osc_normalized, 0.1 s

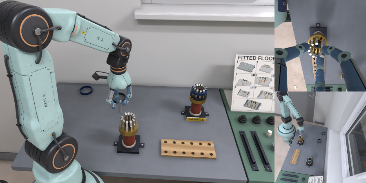R 274 -173 1113, -1 2 -100, 84 -53 -2, 25, tips 0 -34 146, 12 5 149, -13 7 150. Base. Camera -472 -295 1755, 78 5 -62, 6 -100 -1

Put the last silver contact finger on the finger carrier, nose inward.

[-0.003, -0.004, -0.086, 0.004, 0.002, 0.011, 0.85, 0.000, 0.000, 0.000, 0.000, 0.000, 0.000, 0.000, 0.000, 0.000, 0.000, 0.000, 0.000]
